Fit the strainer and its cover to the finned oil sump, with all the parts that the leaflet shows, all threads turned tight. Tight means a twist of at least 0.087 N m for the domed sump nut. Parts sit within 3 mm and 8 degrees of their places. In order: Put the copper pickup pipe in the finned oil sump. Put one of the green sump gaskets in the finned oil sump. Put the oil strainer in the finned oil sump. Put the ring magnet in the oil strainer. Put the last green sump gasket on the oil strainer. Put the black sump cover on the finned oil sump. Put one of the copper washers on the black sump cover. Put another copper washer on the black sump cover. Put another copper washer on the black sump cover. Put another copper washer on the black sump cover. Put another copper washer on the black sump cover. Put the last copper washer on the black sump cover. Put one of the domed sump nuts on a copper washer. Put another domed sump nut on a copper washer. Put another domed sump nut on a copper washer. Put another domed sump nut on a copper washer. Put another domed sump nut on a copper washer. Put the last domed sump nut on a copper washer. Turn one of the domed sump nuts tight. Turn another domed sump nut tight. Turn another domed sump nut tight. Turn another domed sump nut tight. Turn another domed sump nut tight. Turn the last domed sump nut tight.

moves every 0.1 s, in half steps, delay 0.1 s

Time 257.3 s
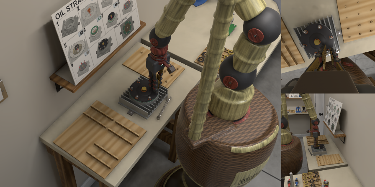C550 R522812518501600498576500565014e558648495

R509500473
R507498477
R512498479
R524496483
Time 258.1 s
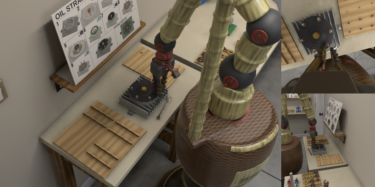C550 R525813514500600500576500566015e560647492

R500500496
R505502491
R507504491
R505504494
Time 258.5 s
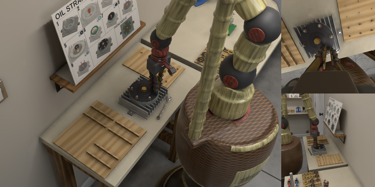C550 R522813517500600499576500565013e558648494

R504502498
hold
hold
hold
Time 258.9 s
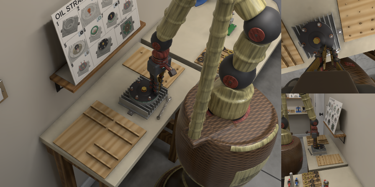C550 R523814516500600500576500565013e558649494

R502498498500500500487
hold
hold
hold
hold
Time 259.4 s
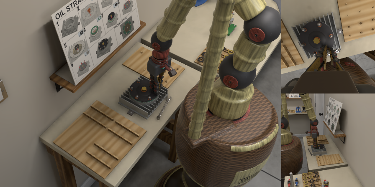C550 R522814516500600500576500565010e558649494

hold
hold
hold
hold
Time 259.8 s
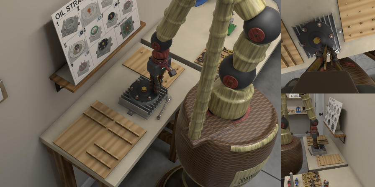C550 R522814516500600500576500565009e558649494

hold
hold
hold
R504496500500514500500
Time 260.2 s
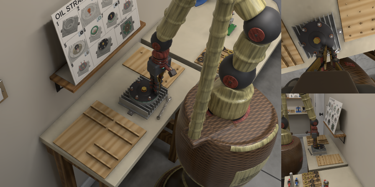C550 R522814516500600500576500565008e558649494

R504496500500528500500
R504496500500532500500
R504496500500530500500
R504496498500520500500
